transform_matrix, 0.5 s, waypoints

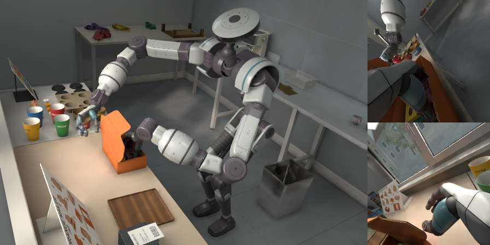R 850 -156 864, 0 91 -43, 100 0 0, 34, tips 21 31 153, 30 85 155, 6 86 155. L 700 0 771, 25 -2 -97, 0 100 -2, 107, tips 20 6 154, 28 -123 155, 6 -120 155. Base. Camera 1297 1310 1784, -50 -72 -48, -85 52 11
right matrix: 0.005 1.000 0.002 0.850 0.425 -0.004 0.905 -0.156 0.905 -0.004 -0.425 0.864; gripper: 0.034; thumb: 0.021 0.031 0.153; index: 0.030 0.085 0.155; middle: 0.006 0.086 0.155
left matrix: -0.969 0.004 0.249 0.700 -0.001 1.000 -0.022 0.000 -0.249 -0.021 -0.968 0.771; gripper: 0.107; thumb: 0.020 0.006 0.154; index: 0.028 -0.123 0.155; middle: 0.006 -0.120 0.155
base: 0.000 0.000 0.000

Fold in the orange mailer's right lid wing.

right matrix: 0.006 1.000 0.001 0.831 0.422 -0.003 0.907 -0.157 0.907 -0.005 -0.422 0.858; gripper: 0.035; index: 0.030 0.086 0.155; middle: 0.006 0.086 0.154
left matrix: -0.967 0.004 0.256 0.701 0.003 1.000 -0.005 0.000 -0.256 -0.004 -0.967 0.760; gripper: 0.092; thumb: 0.021 -0.001 0.156; index: 0.030 -0.118 0.156
base: 0.000 0.000 0.001
